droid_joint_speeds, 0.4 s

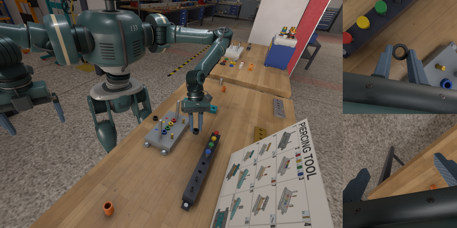R joints -21 107 24 125 105 -84 40, 340 -344 206, -1 -1 -100, -1 100 -1, 110. L joints 96 48 -114 115 -119 53 56, 491 158 86, 43 -17 -89, -38 -92 -1, 26. Torso joints 442. Base. Camera 853 -228 549, -65 46 -61, 54 84 6

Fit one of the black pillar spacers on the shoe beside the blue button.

[0.05, 0.01, 0.03, -0.02, 0.05, -0.05, -0.01, 0.00, 0.32, -0.25, 0.17, 0.14, 0.47, 0.12, -0.29, 0.85, -0.023, 0.000, 0.000, 0.000]
